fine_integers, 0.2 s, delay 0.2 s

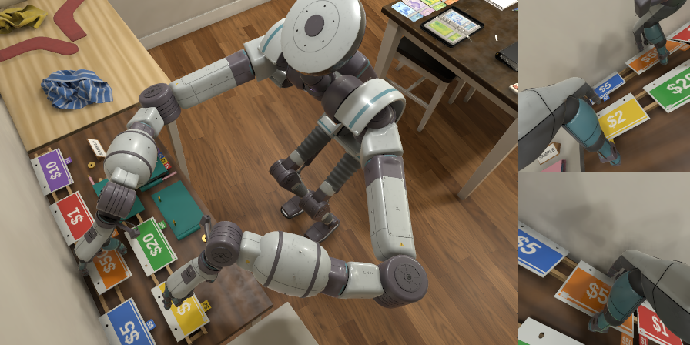R 967 3 54, 1 1 -100, 100 -4 1, 66, tips 21 -1 154, 22 118 155, 9 54 81. L 812 255 103, 0 0 -100, -100 6 0, 80, tips 22 10 153, 22 -127 154, 9 -55 93. Camera 874 633 1218, -34 -43 -83, -80 60 1
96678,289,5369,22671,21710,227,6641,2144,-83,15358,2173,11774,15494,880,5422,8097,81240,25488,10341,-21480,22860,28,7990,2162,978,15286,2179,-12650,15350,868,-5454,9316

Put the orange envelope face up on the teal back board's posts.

87816,-1359,6818,22662,21701,92,5127,2244,1517,15458,2234,10290,15650,880,5528,7937,81209,25454,10368,-21477,22855,31,8043,2153,990,15282,2173,-12629,15355,847,-5391,9315
